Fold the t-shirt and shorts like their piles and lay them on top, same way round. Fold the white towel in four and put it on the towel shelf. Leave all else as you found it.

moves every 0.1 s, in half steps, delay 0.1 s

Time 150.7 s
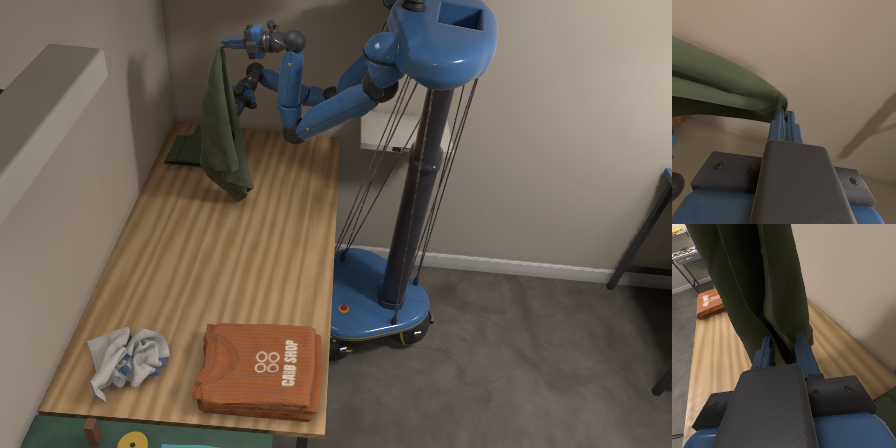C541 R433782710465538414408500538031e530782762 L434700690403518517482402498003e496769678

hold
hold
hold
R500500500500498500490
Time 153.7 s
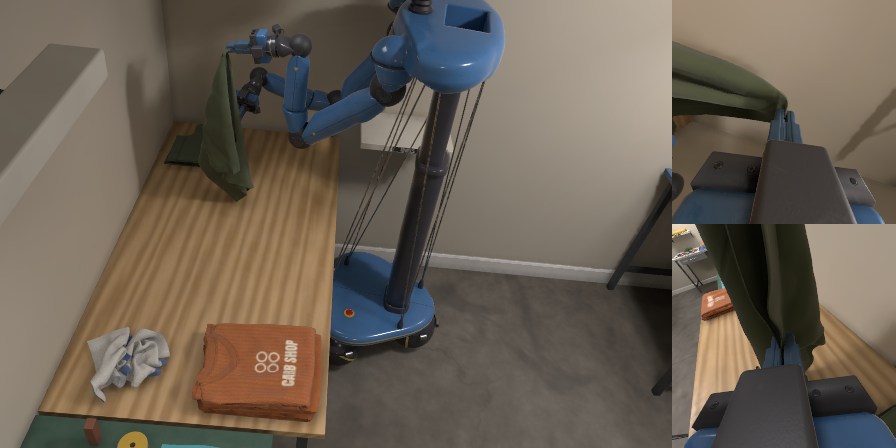C541 R441783698467537413406500535007e539782750 L442700678403518515482402498003e508769665

B459526514
B456528515
B454529516
B452530516
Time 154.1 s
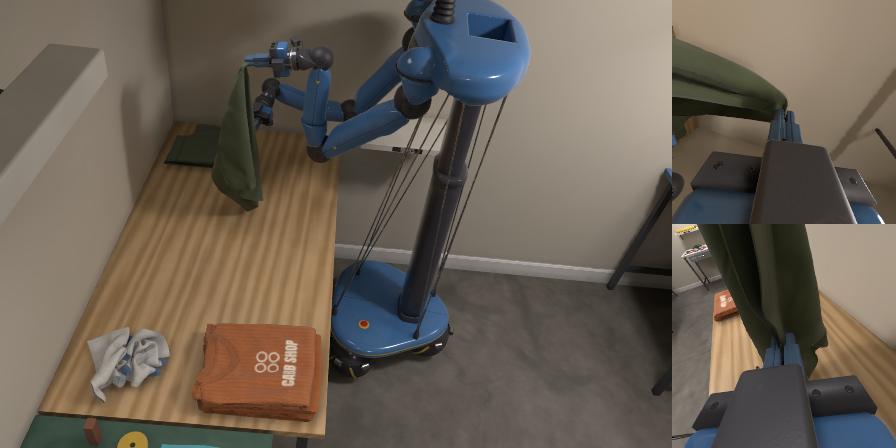C541 R455783679471537412405500532007e550782736 L457700659402518511482402497003e521769651

B452530516
B453529516
B455528516
B458527515
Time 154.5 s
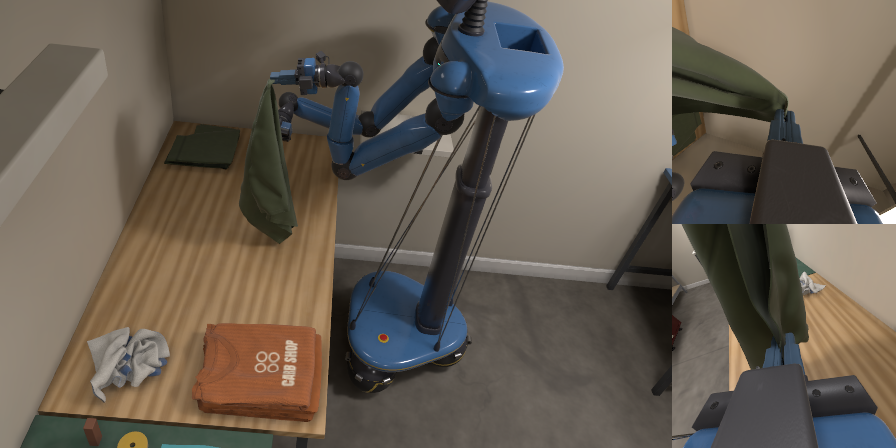C541 R476782654475537411404500527007e566782717 L479700634402518506482402496003e542769630

B462524513
B467521511
B473517509
B479513507
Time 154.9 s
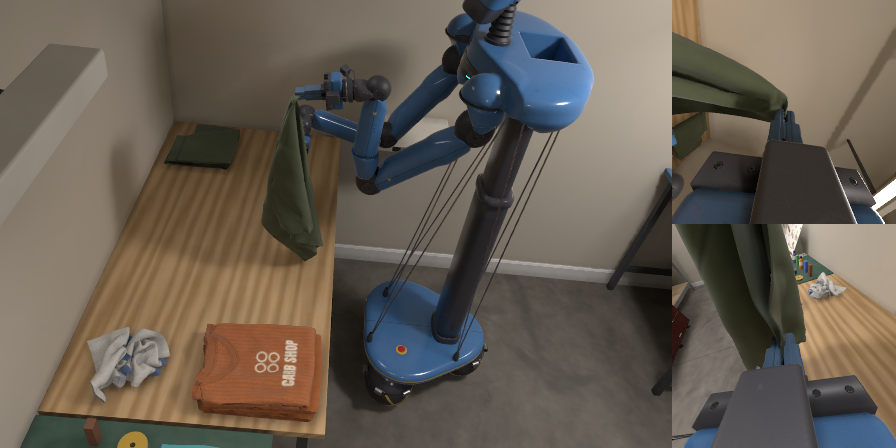C541 R494782633479537410403499523007e583782699 L499700613402518502482402495003e563769611

B485509505
B493505503
hold
hold
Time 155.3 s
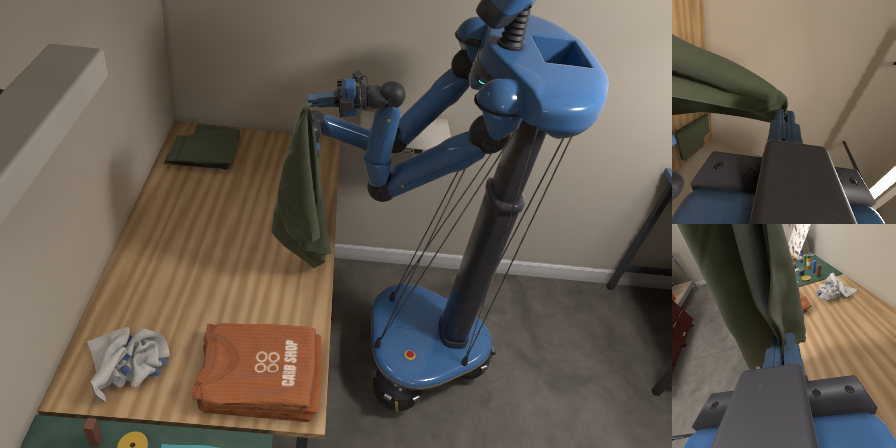C541 R500782628480537409402499521007e587782696 L505700608402517500483402495003e567769607

hold
hold
hold
hold
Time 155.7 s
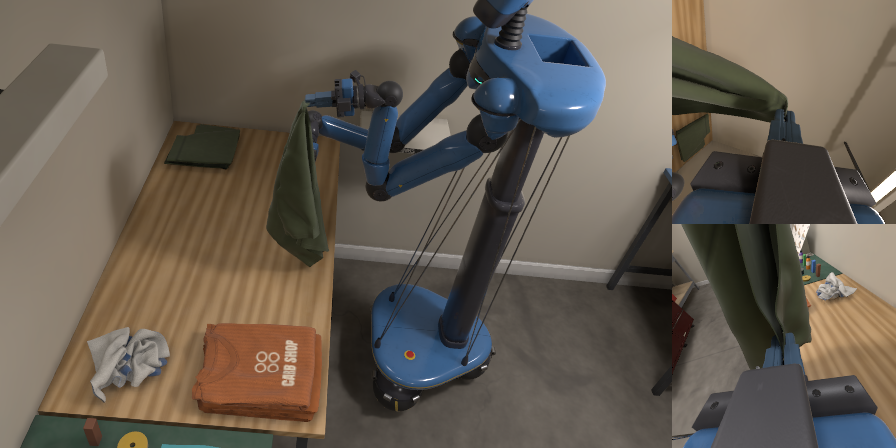C541 R499783628480537409402500521007e586782696 L503700609402518500482402495003e567769608

hold
hold
hold
hold
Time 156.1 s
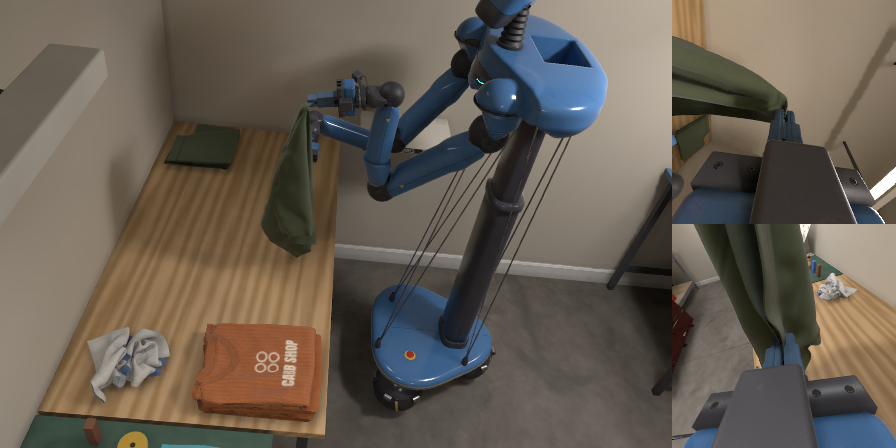C541 R499782628480537409402500521007e587782696 L504700608402518500482402495003e567769608

hold
hold
hold
hold
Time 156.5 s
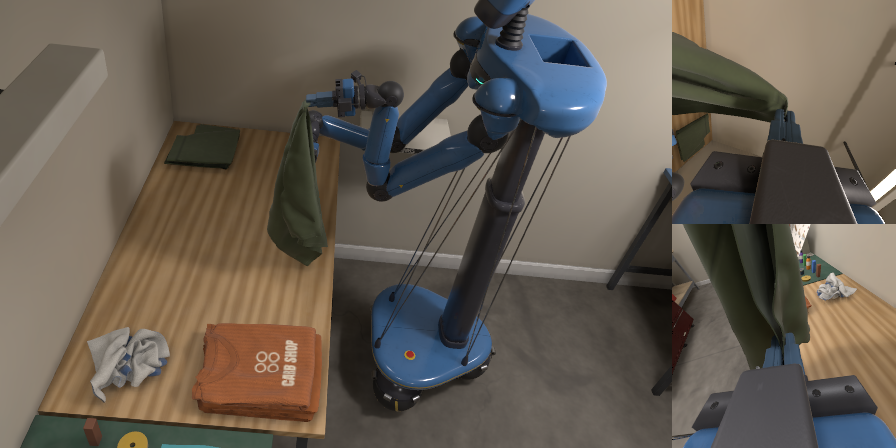C541 R499782628480537409402500521007e587782696 L503700609402518500482402495003e567769608

hold
hold
hold
hold
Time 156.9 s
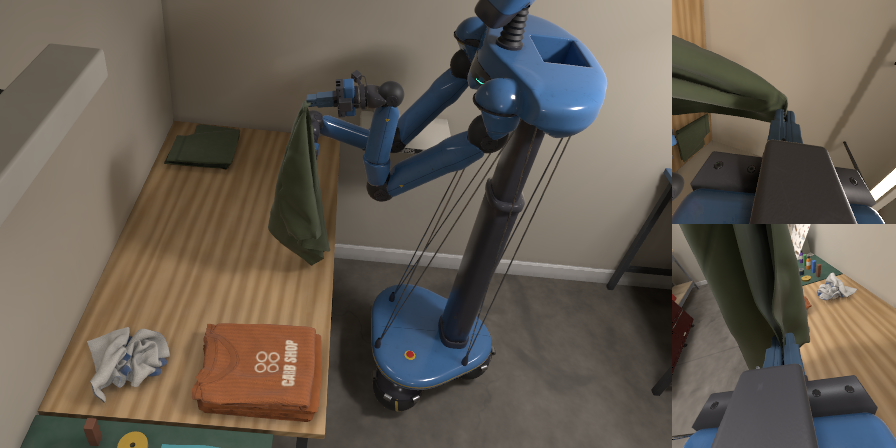C541 R499782628480537409402500521007e587782696 L503700609402518500482402495003e567769608

hold
hold
hold
hold
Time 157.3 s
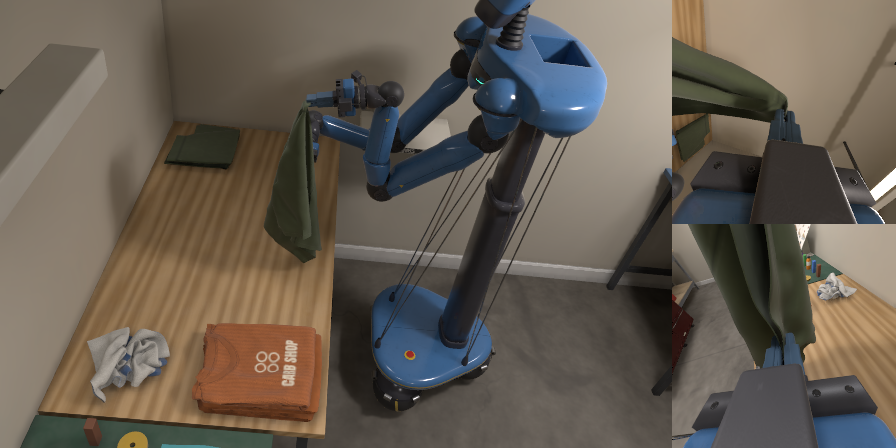C541 R499782628480537409402500521007e587782696 L504700609402518500482402495003e567769608

hold
hold
hold
hold
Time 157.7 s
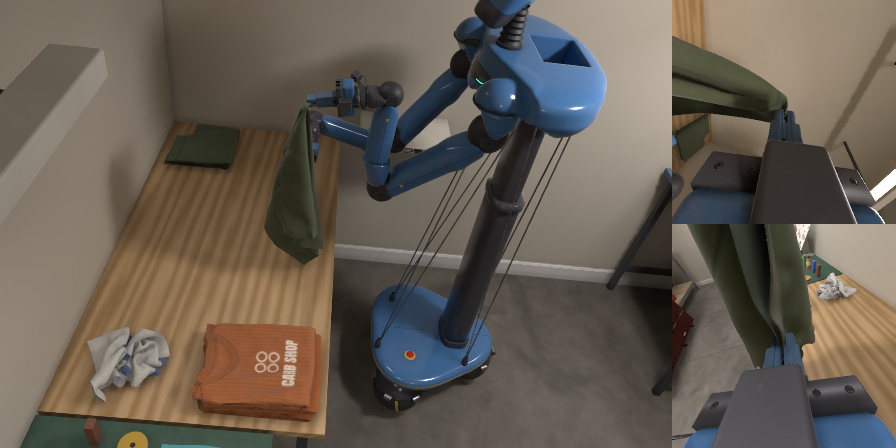C541 R499782628480537409402500521007e587782696 L503700609402518500482402495003e567769608

hold
hold
hold
hold
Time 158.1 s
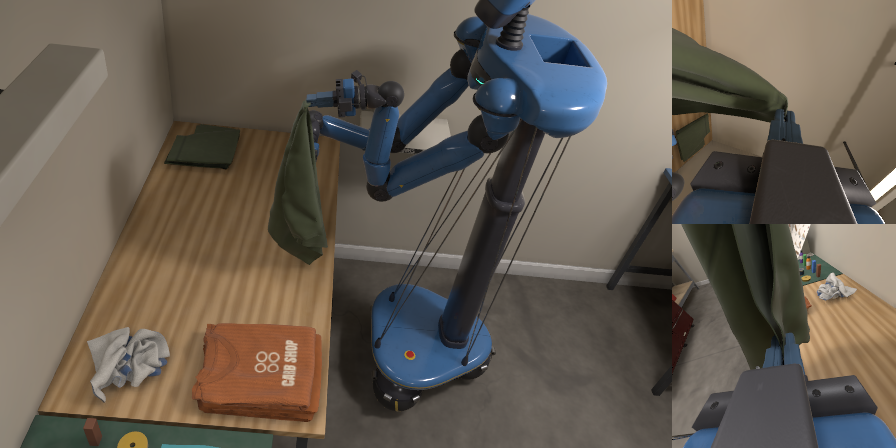C541 R499782628480537409402500521007e587782696 L504700609402518500482402495003e567769608

hold
hold
hold
hold
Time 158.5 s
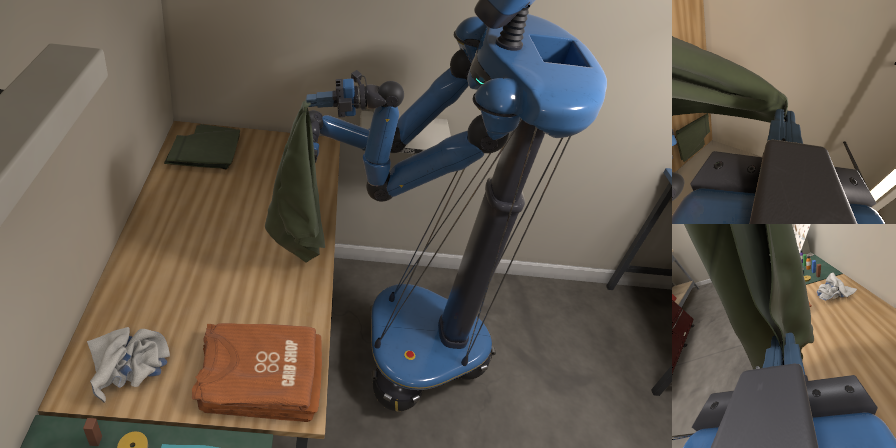C541 R499782628480537409402500521007e587782696 L503700609402518500482402495003e567769608

R506494523507504508500 L502504496500504500500
R510488546515510515500 L505510491499506502500
R513486552518512517500 L506512492501508503500
R511484551517512518500 L506512494502508501500
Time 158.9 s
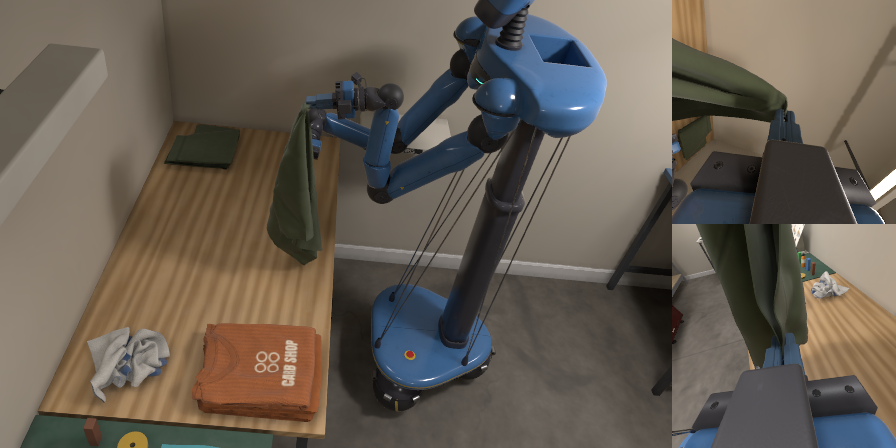C541 R500781633475541412403493525007e589784698 L503701608402518502482402496003e568771605

R511486551517510518500 L506516494502508501500
R510486549517510518500 L506516494501508503500
R509484548517512518500 L503516495499508502500
R509484548518512517500 L503516495499508502500
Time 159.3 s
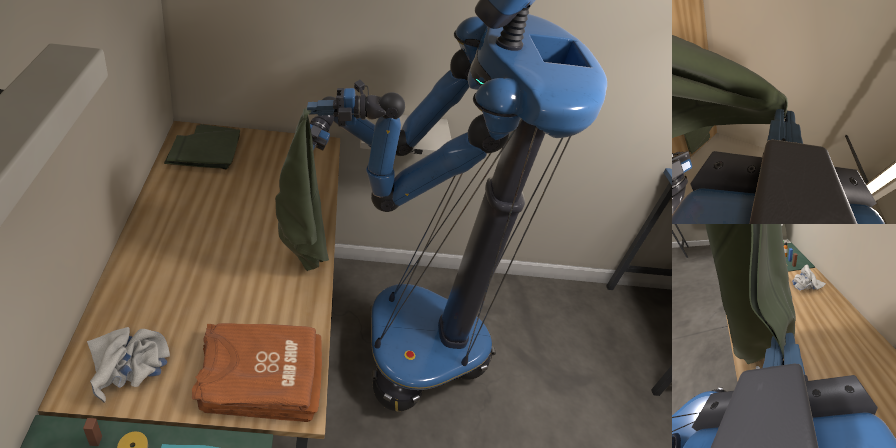C541 R502778645461548421408476531007e595788700 L505705606402517509483402496003e572775601

R510484546518510517500 L505518498499508502500
R511482544517510518500 L505518498502508501500
R511482544517512518500 L505518498502508501500
R510480546517512518500 L505518498499508502500
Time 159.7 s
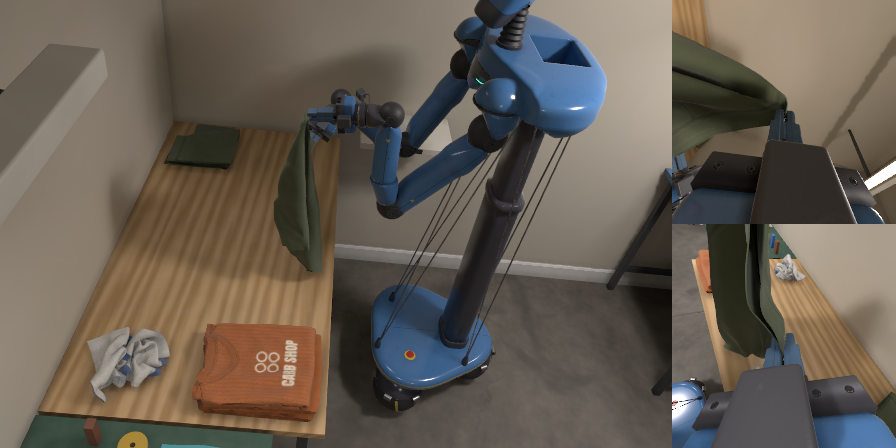C541 R504775655448552432415459534007e600790702 L505709605402516515483402497003e577778597

R509480543518512517500 L505520498499508502500
R510480541518512517500 L504520497502506501500
R508480540517510518500 L503520499502506501500
R508480540517510518500 L504522500499508502500
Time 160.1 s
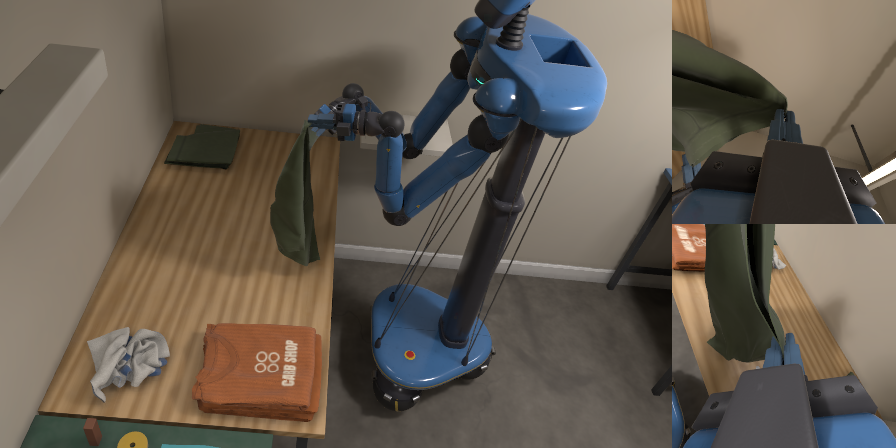C541 R507770666433552447427441534007e606793703 L506715605403516521483401497003e583783594

R509478539517512518500 L506522501499508502500
R510478537517512518500 L506522501501508503500
R510478537516512517500 L505522503501508503500
R510478537517512516500 L505524503500508500500
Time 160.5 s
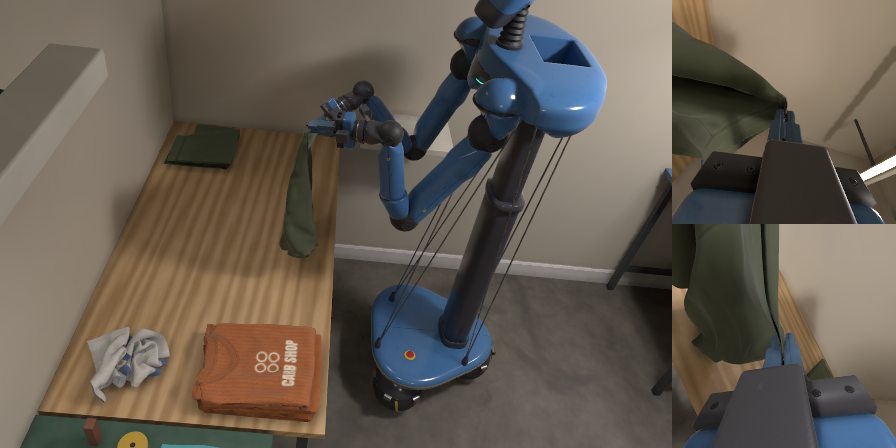C541 R508765675422549460439427531007e610794703 L507720605405514527484401498003e590787593

R508476536518512517500 L506526506500508500500
R506474535517512518500 L505526507499506502500
R508474536517512518500 L505526507499506502500
R508472536517512518500 L504528509501508503500
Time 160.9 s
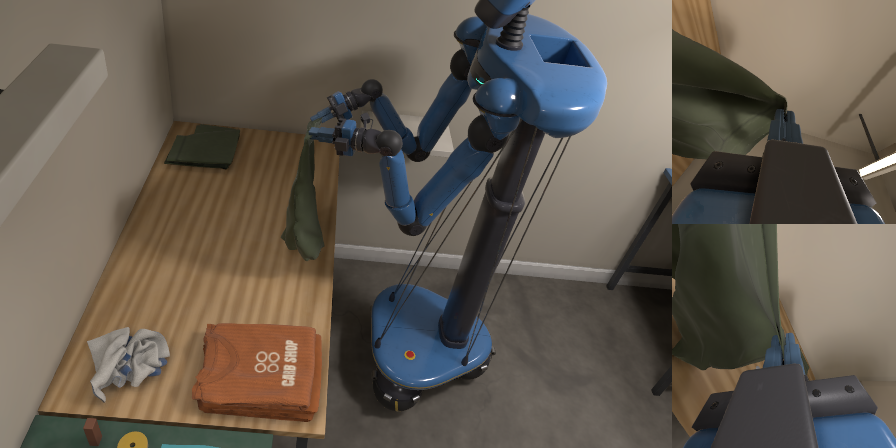C541 R510761682414543472450418526007e613795703 L508725606406514532485401499003e595790592

R509472534517512518500 L506528510501508503500
R510472532517512518500 L506528510500508500500
R508470532517512518500 L506530510500508500500
R508468532519512519500 L505532512499506502500
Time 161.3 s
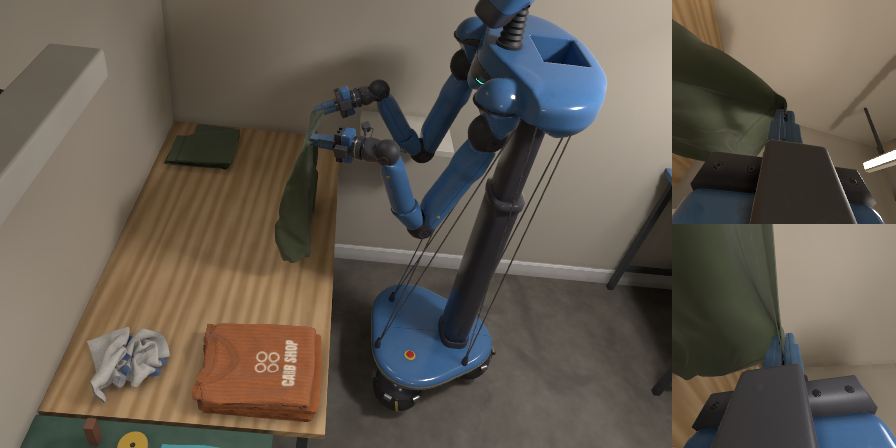C541 R512755689407534485464409518007e617796704 L509732609408514538485401499003e602793593

R508470532517512518500 L506532514499506502500
R507468529517512518500 L508532515502508501500
R507468529517510518500 L508532515502508501500
R508470527516510517500 L507530513499506502500
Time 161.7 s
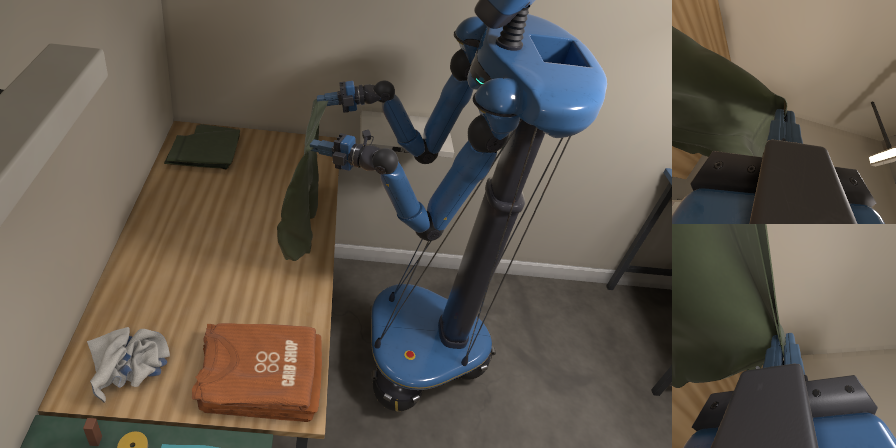C541 R513747697402520499480402506007e621797704 L510740612411513544486401500003e612796595

R505480516510508510500 L503518506
R502492505
L499500497500500500500
hold
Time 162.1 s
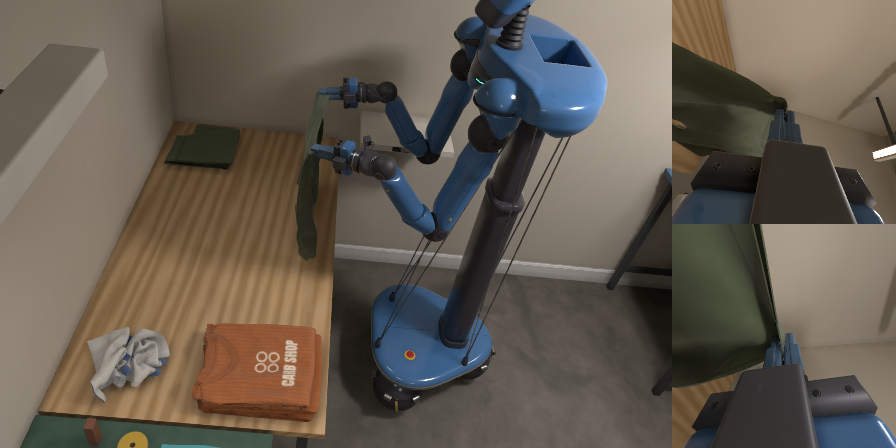C541 R514744700401514504486401500007e622797704 L511744614412512546486401500003e614797595

L501498498
hold
hold
hold
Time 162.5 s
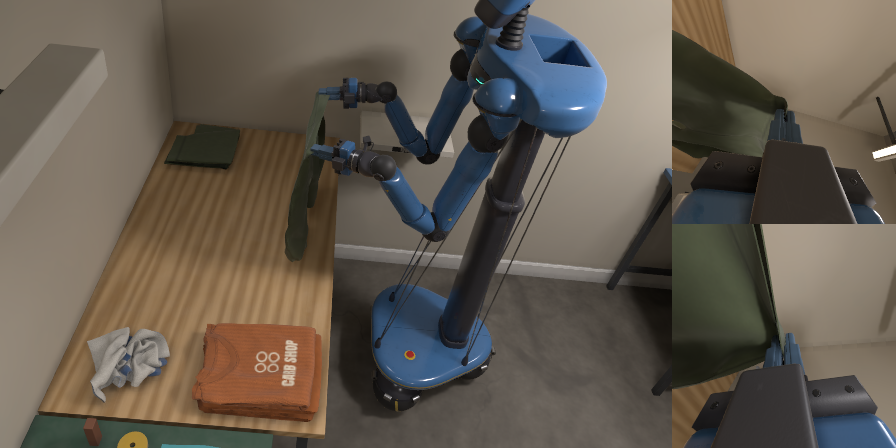C541 R514744700401514504486401500007e622797704 L511744614412512546486401500003e614797595

R502500501
hold
hold
hold
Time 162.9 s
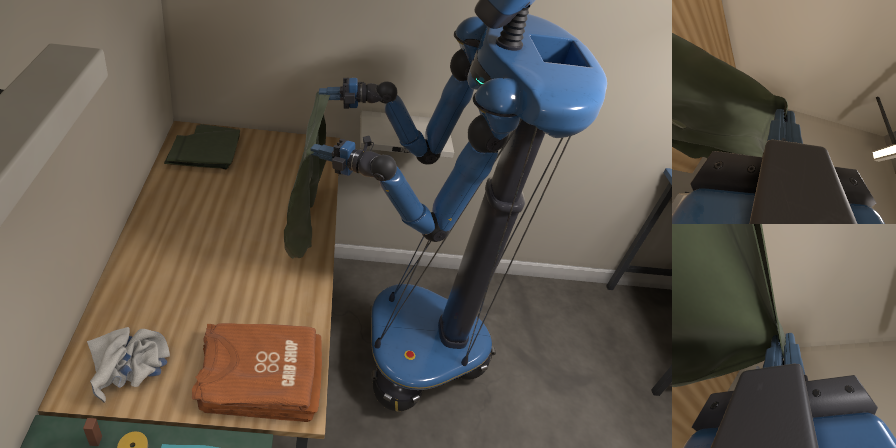C541 R514744700401514504486401500007e623797704 L511744614412512546486401500003e614797595

hold
hold
hold
hold
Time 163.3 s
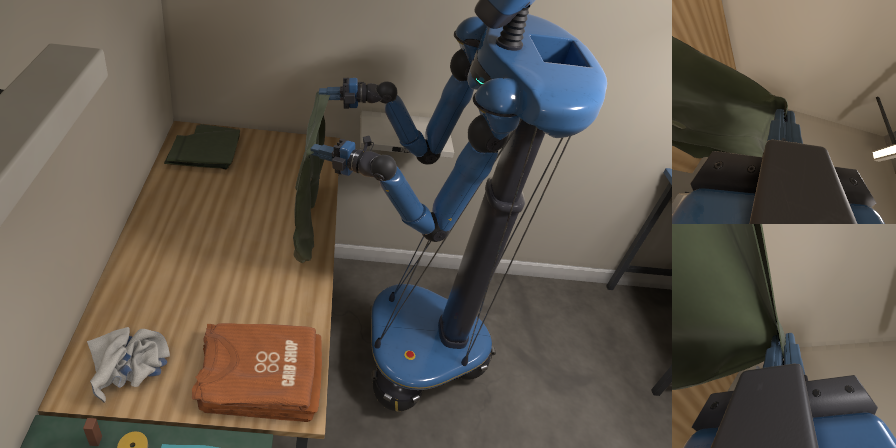C541 R514744700401514504486401500007e623797704 L511744614412512546486401500003e614797595

hold
hold
hold
hold
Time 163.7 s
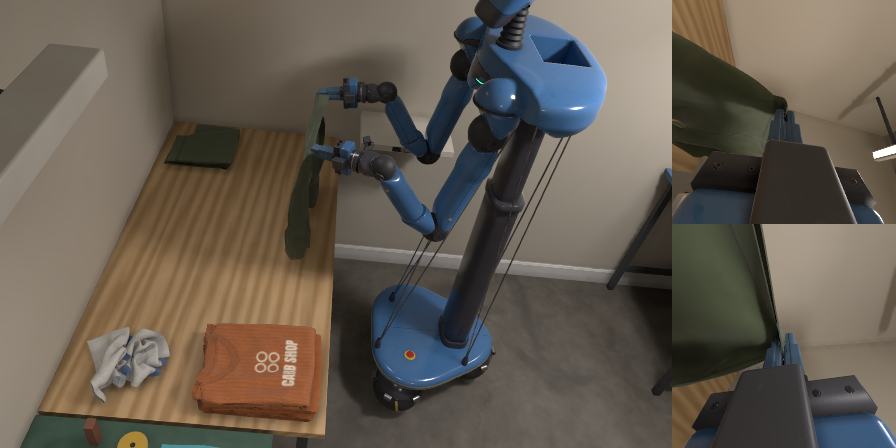C541 R514744700401514504486401500007e623797704 L511744614412512546486401500003e614797595

hold
hold
hold
hold
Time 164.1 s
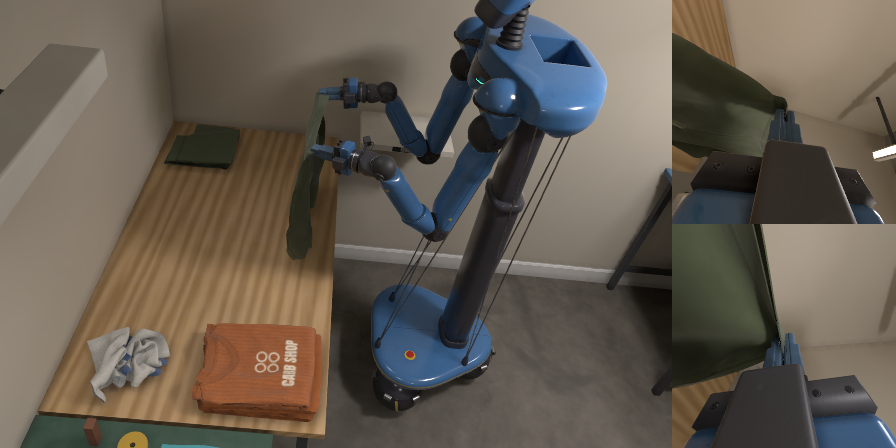C541 R514744700401514504486401500007e623797704 L511744614412512546486401500003e614797595

hold
hold
hold
hold
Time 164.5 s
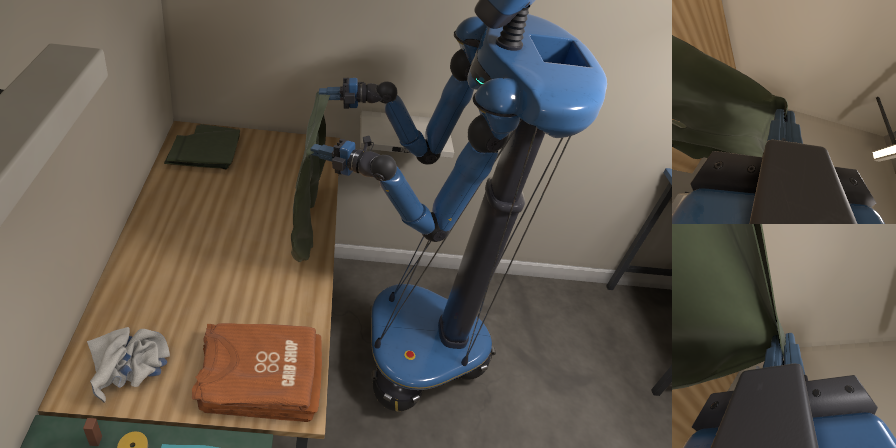C541 R514744700401514504486401500007e623797704 L511744614412512546486401500003e614797595

hold
hold
hold
hold
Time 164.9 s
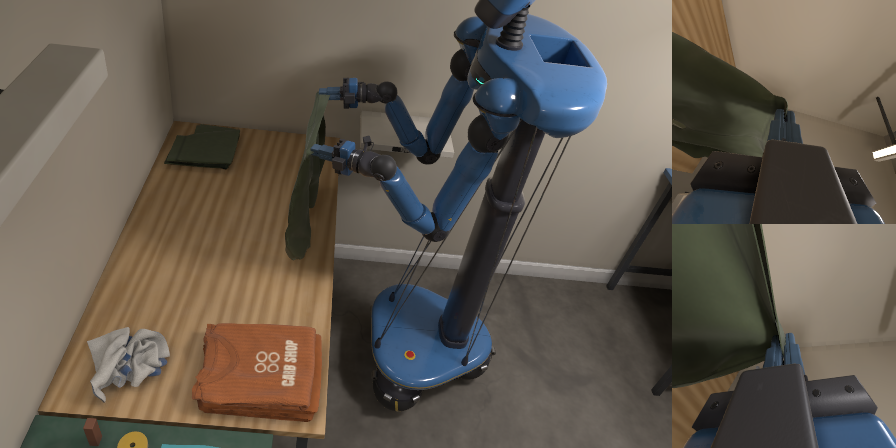C541 R514744700401514504486401500007e623797704 L511744614412512546486401500003e614797595

hold
hold
R508502489500500504500 L508500486498498504500
R517504477499500506500 L516502474499498506500
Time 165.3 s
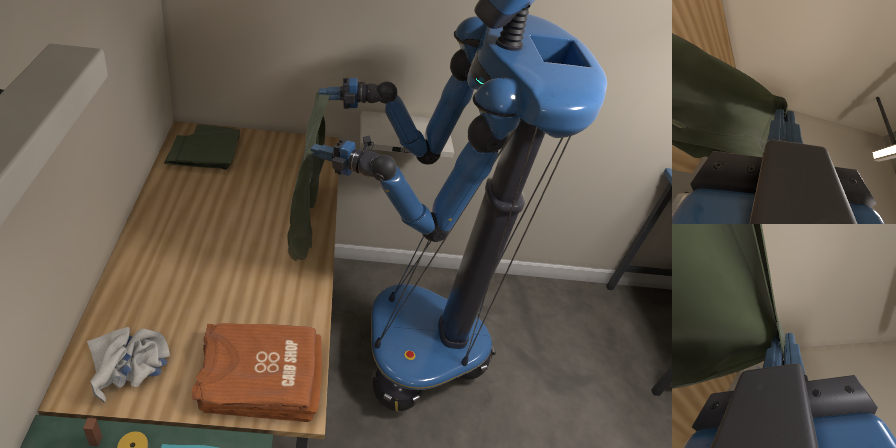C541 R514744700401514504486401500007e623797704 L511744614412512546486401500003e614797595

R520504475499500506500 L520502470501498507500
R520504475501500507500 L522504471501500507500
R519506476501500507500 L519504474501500507500
R518506478499500506500 L516506474499498506500
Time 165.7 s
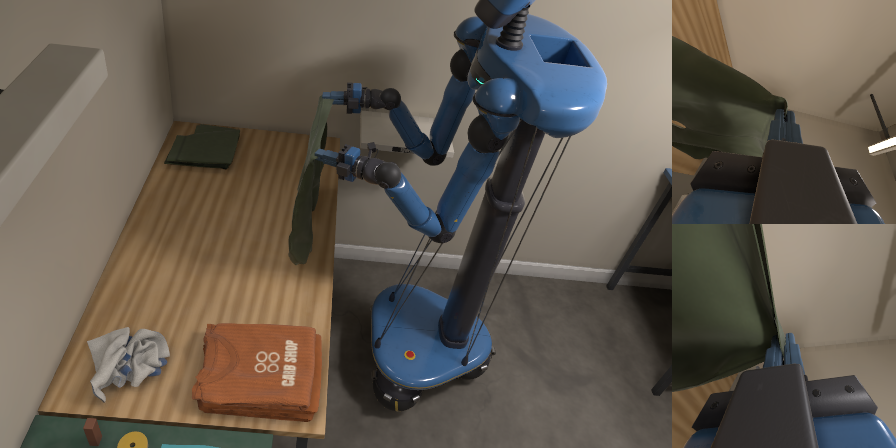C541 R518745694400509505491400500007e631798704 L515745608412508547491400500003e622798595

R517506477499498506500 L516506474499498506500
R516508479499498506500 L517506477501498507500
R517508482499500506500 L517506477501498507500
R519508481499500506500 L517506477499498506500
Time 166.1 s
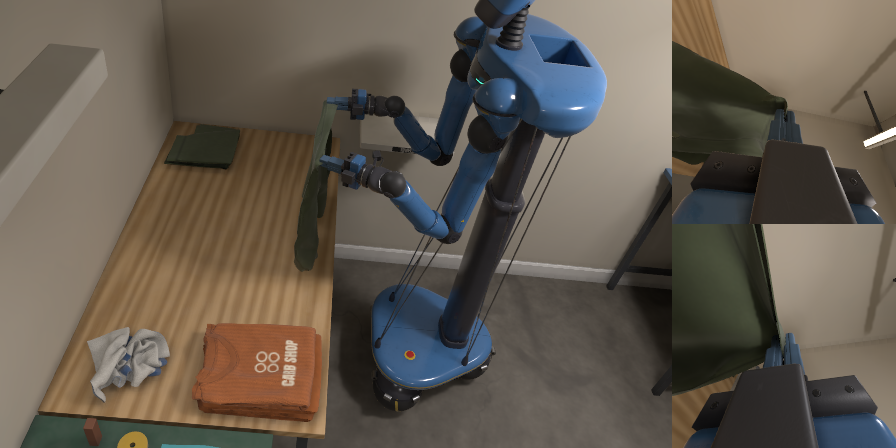C541 R521747689400504504496400500007e636799705 L518747604411504546496400500003e626798595

R519506481499500506500 L518506480499498506500
R517508482500500504500 L518506480502500505500
R517510482500500504500 L518508480500500504500
R518510483500500504500 L518510480500498504500
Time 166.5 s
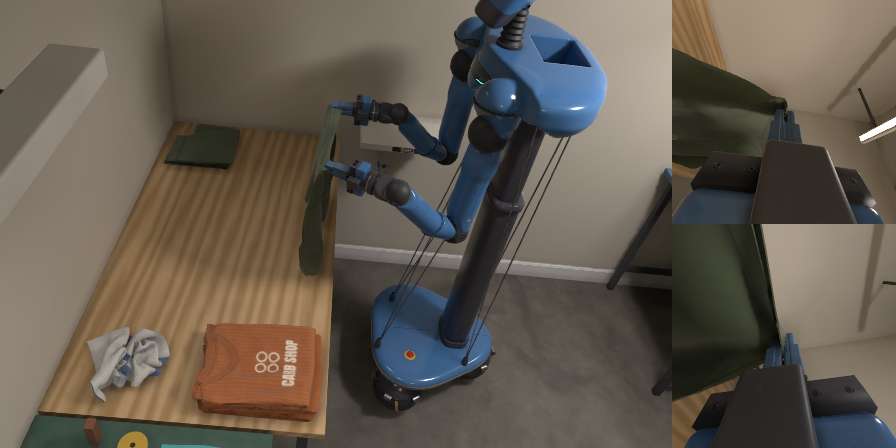C541 R526748684400500504500400500007e642799708 L522748599411500546500400500003e632799597

R518510483500500504500 L518508480500498504500
R517512484500500504500 L517508482500500504500
R516512486500500504500 L516510483500500504500
R514512487500498504500 L515512485500498504500
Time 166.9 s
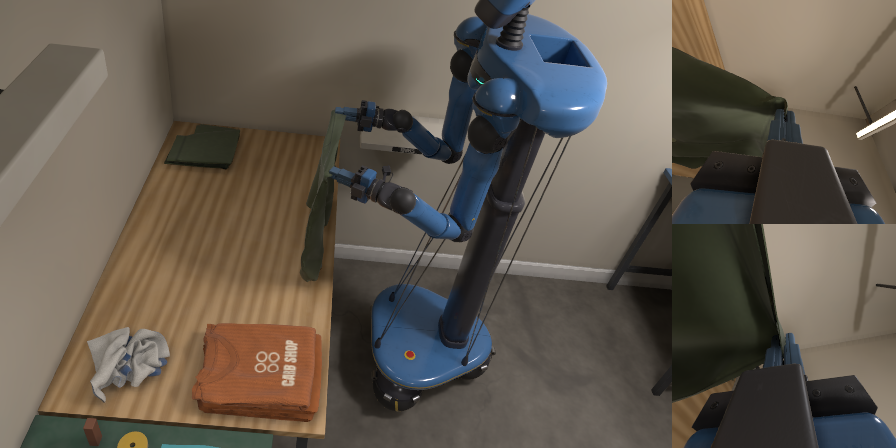C541 R529751681400497504503400499007e645798710 L526750595411497546503400500003e635799599

R509514491500500504500 L510514490500498504500
R507516495498500504500 L506514494500498504500
R503518499 L502516496499500502500
R500520500499500497500 L499520497499500497500
